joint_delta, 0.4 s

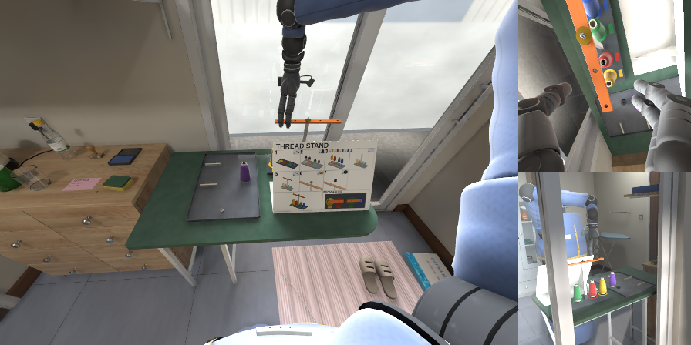R joints 132 33 -129 95 -75 28 -5, 825 -286 308, 7 -6 -100, -86 51 -9, 107, tips 0 -69 177, 15 60 178, -15 61 178. Torso joints 616. Base. Camera 138 -22 638, 72 -14 -68, -19 -98 0

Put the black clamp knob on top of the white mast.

R484451522473494533646470t500514500i500481500m500482500 B500500500
